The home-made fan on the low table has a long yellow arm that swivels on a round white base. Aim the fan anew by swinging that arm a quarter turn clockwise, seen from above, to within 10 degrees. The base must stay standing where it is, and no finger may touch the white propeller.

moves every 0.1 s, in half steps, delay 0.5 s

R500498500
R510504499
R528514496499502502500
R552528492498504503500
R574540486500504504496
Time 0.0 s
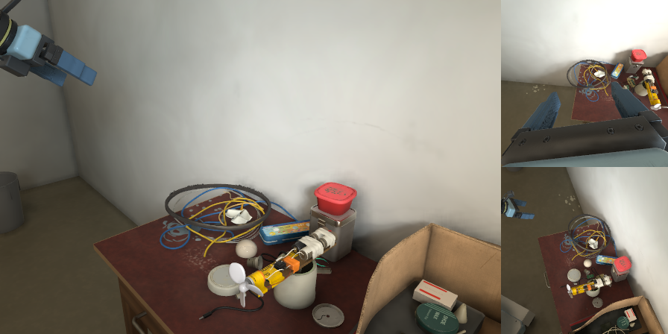C523 R417538432552560561582487444094e390416326

R587548483500504504500
R593550481497506505500
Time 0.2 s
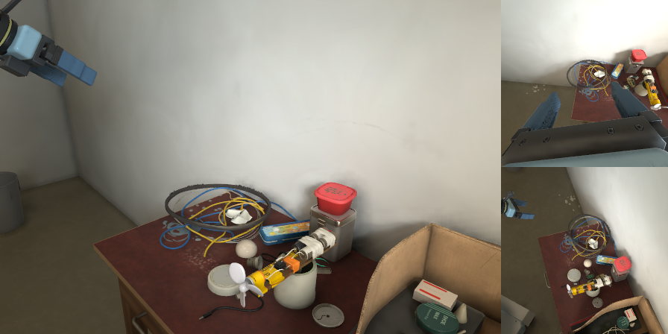C523 R417538432551560561582487444094e390416326

R593548481497506505500
R594548480499506506497
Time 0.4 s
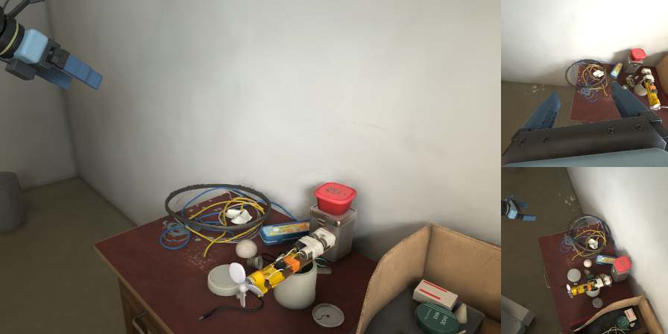C523 R423541431552561560581488443094e392417328

R595548478499506506500
R594546480497504505500e560524529
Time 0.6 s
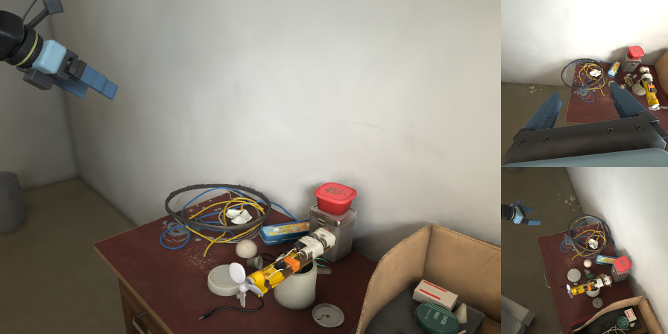C523 R429545430551562560581489442090e394418330

R594546480497504505500e562526528
R595546478500506504497e569528525
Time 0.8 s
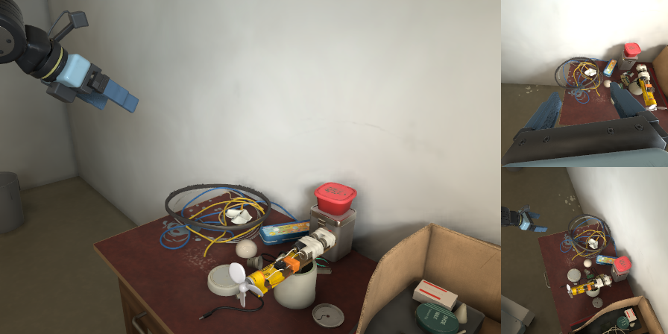C523 R439550428552563558580489440090e398419333

R597548479500506504500
R594548480499506506500
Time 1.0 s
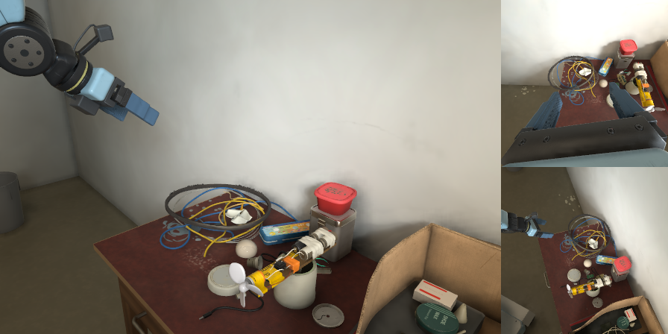C523 R449556426551565556579491439087e404421336

R594548480497506505500
R593546481497506505497
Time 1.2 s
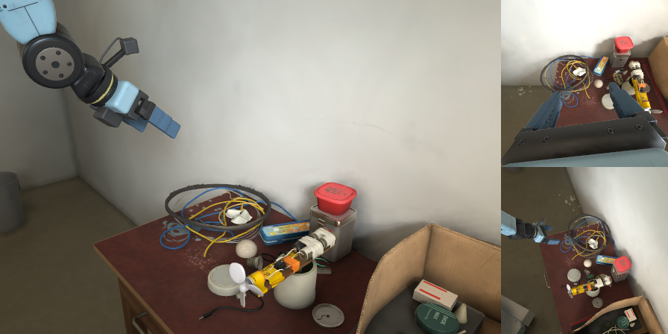C523 R459561424551566555578492438087e410424339

R593548481497504505500e598542492
R594548480499504506500e617548472
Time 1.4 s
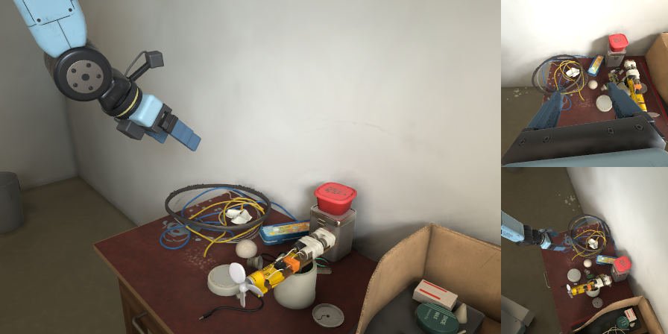C523 R472567421551568553576494436084e422429343

R594550480500506504500e623552462
R592550483500506504497e619558457
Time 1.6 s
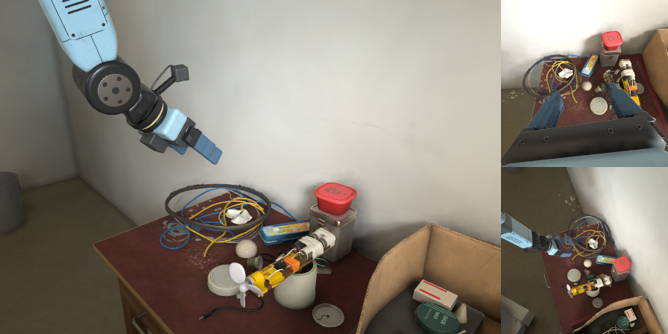C523 R482573418550569552575495434084e430432344

R593552486499506506500e614564454
R592552487499504506500e608568453
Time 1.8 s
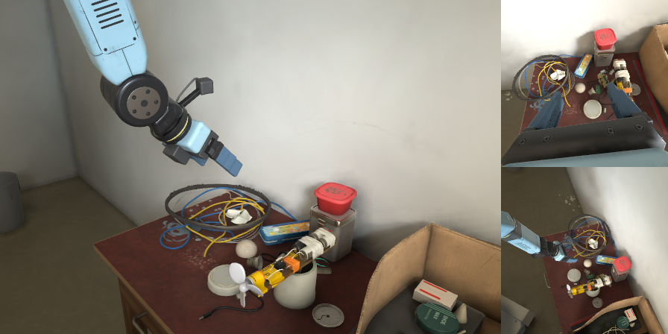C523 R489577417550571550574495433081e434434344

R587554492500504504500e600572455
R582554496498504503500e581572470
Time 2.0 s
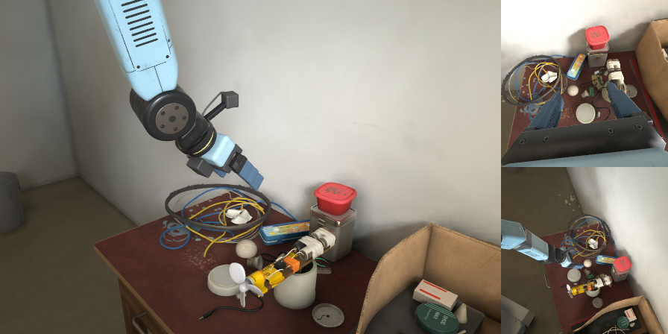C523 R502584414549572548573496431081e453442340

R569550502498504503500
R554542507500504504497
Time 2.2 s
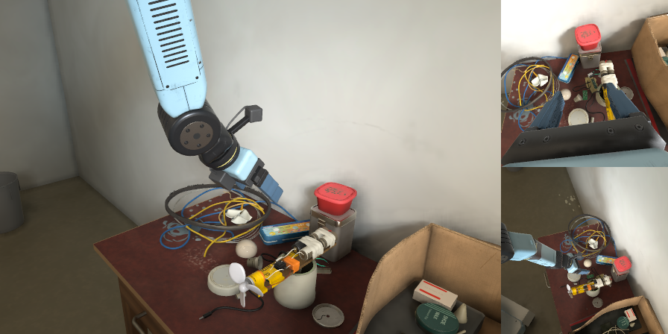C523 R512590413549574547571497430078e464448335

R538534507
R523526509499502502500
